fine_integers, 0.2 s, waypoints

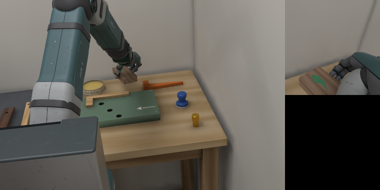R 733 -147 92, 41 34 -85, 64 -77 0, 55, tips 15 10 124, 21 83 125, 4 77 125. Base. Camera -573 -188 700, 88 -1 -48, -6 -99 -9
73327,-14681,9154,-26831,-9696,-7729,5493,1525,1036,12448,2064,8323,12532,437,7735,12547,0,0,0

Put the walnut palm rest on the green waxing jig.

68448,-12990,10196,-26800,-9939,-7548,4000,1522,2025,12381,2064,8164,12563,467,6945,12356,-5,0,-3
